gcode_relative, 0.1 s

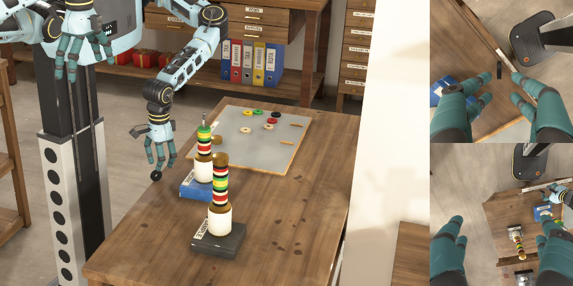R 343 -379 452, 0 0 -100, 0 100 0, 112, tips 19 -66 131, 19 66 131, -19 66 131, -19 -66 131. L 326 -89 58, -1 0 -100, -89 46 1, 28, tips 19 23 131, 19 -22 131, -19 -22 131, -19 22 131. Base. Camera 1265 -1345 953, -45 76 -47, 85 52 1

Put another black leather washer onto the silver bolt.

T2 G91 G1 X0.3 Y0.1 Z-3.3 A0.0 B0.0 C0.0 S28.2
